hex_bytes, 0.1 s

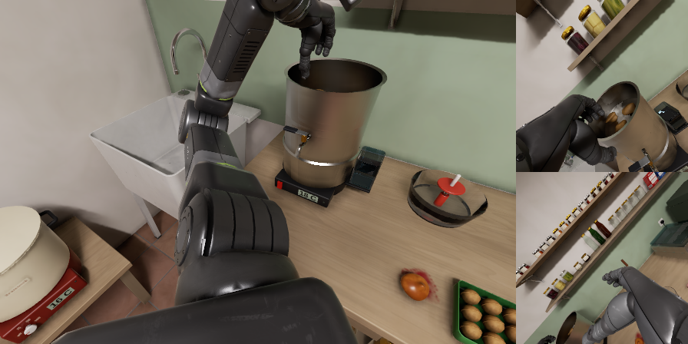R 380 -45 -91, -26 13 96, 97 4 26, 96, tips 15 -12 123, 21 106 124, 4 106 125, -13 107 122, -28 104 102. L 115 153 515, 14 94 31, -57 33 -75, 61, tips 15 -8 125, 21 -85 126, 4 -85 126, -12 -86 121, -27 -88 110. Camera 611, -2 67 74, 100 3 0

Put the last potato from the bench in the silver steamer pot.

done
